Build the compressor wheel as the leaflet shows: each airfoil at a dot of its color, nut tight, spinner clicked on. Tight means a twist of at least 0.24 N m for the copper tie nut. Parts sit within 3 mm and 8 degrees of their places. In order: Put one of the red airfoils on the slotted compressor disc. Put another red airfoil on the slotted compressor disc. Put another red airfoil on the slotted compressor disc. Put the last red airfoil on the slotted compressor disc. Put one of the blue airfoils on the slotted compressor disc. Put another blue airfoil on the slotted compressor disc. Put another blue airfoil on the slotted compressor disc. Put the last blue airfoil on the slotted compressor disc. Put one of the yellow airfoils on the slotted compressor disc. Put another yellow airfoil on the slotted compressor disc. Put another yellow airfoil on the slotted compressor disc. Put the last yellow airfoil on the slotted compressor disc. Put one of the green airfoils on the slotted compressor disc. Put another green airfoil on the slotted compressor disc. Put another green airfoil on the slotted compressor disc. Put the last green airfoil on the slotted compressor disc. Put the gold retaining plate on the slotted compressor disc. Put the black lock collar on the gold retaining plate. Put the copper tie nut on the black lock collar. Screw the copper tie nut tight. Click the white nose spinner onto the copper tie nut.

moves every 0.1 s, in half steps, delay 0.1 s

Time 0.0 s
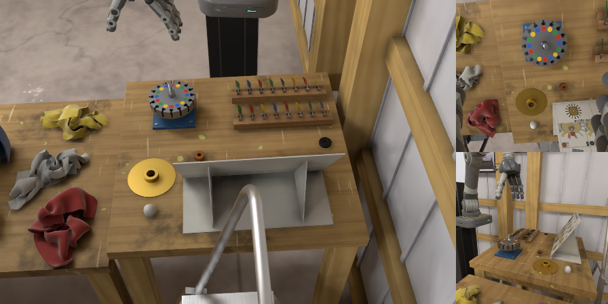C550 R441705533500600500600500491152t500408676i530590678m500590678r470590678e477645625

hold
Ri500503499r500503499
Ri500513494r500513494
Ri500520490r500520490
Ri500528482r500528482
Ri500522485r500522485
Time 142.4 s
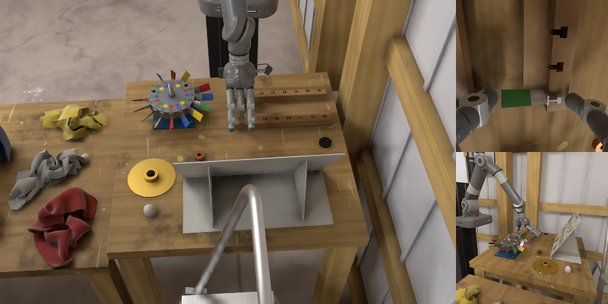C550 R506790534501597477502477403076t500449676i530621660m500549678r470625656e492649615

R500500500500500500500t500505500m500495500
Rt500505500m500495500
Rt500501500m500499500
Rt500505499i500503498m500492499r500498502
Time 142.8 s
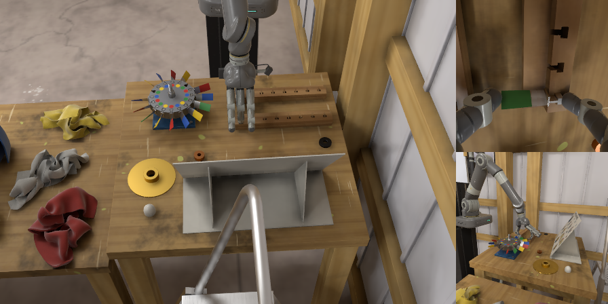C550 R506790534500597477502477403071t500452676i530621661m500546678r470625656e492649615

Rt500509499i500499501m500485498r500494505
Rt500512498i500494505m500480496r500493506
Ri500492506r500492506
Rt500513498i500491507m500480496r500492506
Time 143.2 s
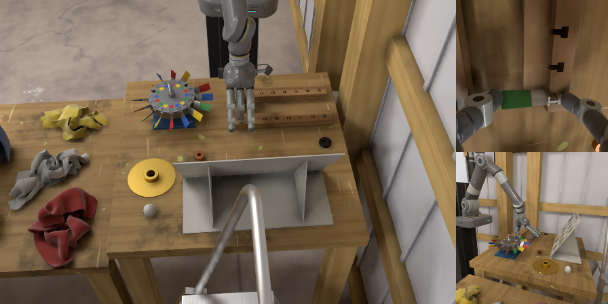C550 R506790534500597477502477403068t500453676i530617664m500545678r470618662e492649615

Ri500493505r500492506
Ri500492505r500492505
R502496498507500507500r500492505
R502490498511500513500i500494504r500492505
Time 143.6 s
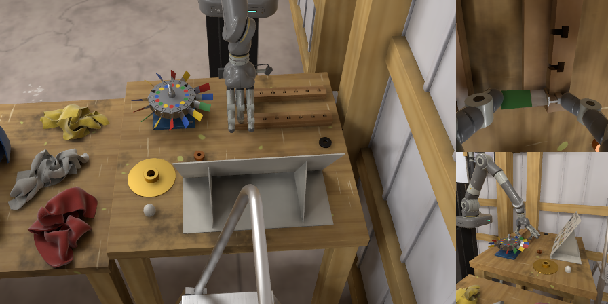C550 R506790534500597477502477403067t500453676i530608670m500545678r470610668e493649614

R502488498507500511500i500494504r500492505
R502484498504500504500i500494503r500492505
R498480500i500498501r500491504
R500472500
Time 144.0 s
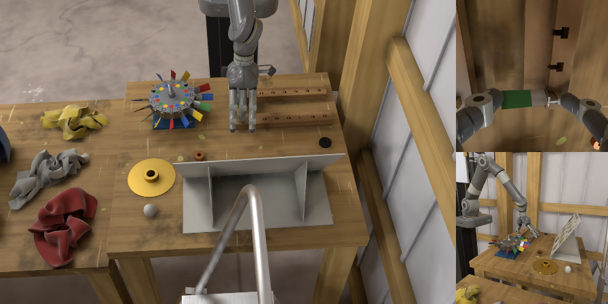C550 R506786534494598483503483402067t500453676i530601674m500545678r470599674e495649614

R502450500i500498501r500495502
R500428500
R498412500
R494406500500498500500
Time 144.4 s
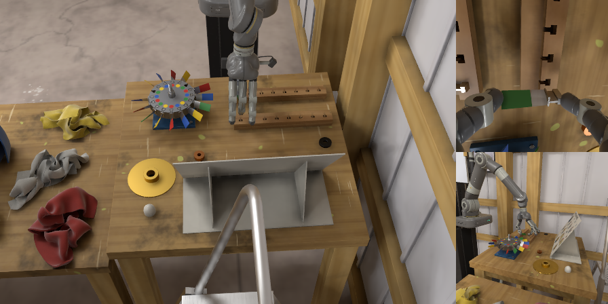C550 R506774534494598482503482402067t500453676i530600675m500545678r470594676e495644623

R471414506500488500500
R443428511502476500500
R412456517502464500500
R396486519500456500500
